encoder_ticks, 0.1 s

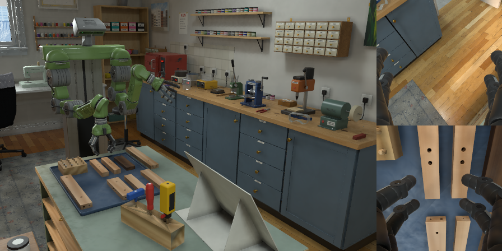R joints -9 3 78 32 122 146 41, 555 -118 120, 1 1 -100, 0 100 1, 57, tips 19 -37 147, 18 36 147, -18 36 147, -18 -37 146. L joints 1 -29 84 98 87 131 -131, 452 379 356, 48 70 -53, 71 -66 -24, 126, tips 18 74 147, 18 -74 147, -18 -74 147, -18 74 147. Torso joints 679. Base. Camera 2185 -688 747, -80 54 -28, 56 83 2
1943,2083,2932,2408,3438,3705,2517,57,19,-37,147,18,36,147,-18,36,147,-18,-37,146,2062,1720,3001,3162,3037,3537,555,126,18,74,147,18,-74,147,-18,-74,147,-18,74,147,679,0,0,2048

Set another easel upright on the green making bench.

2009,2174,2862,2362,3470,3661,2483,57,19,-37,147,18,37,147,-18,37,147,-18,-37,147,2061,1721,3004,3159,3035,3539,553,126,18,74,147,18,-74,147,-18,-74,147,-18,74,147,677,0,0,2048
